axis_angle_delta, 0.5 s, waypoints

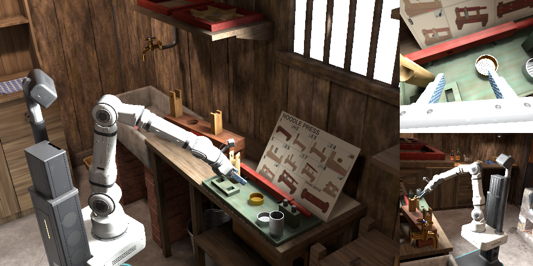R 421 -413 111, 58 -32 -74, -49 -87 -1, 77. Camera -791 -1380 1129, 64 61 -47, 67 -74 -5

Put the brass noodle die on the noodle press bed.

position: 0.1 -6.0 -4.8; rotation: -0.06 0.20 -0.98 2.3
